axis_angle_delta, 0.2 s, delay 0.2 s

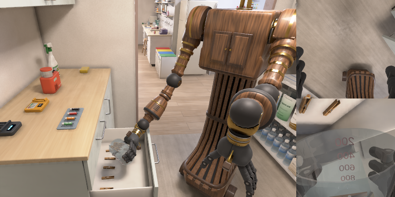R 669 -298 165, 93 11 -34, -3 97 22, 75, tips 0 -48 144, 23 45 146, 0 45 146, -23 45 147. L 700 237 442, 0 0 -100, 0 -100 0, 126, tips 0 76 145, 23 -74 147, 0 -74 147, -23 -74 147. Camera 1178 305 922, -69 -56 -46, -64 77 2

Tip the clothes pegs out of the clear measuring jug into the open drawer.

right position: -2.6 -0.6 4.8; rotation: 0.99 -0.13 -0.03 19.9; gripper: 6.0; thumb: 0.0 1.7 -0.1; index: 0.0 -1.4 -0.1; middle: 0.0 -1.3 -0.1; ring: 0.0 -1.3 -0.1
left position: -0.1 0.0 0.1; rotation: 0.05 -1.00 0.02 0.1
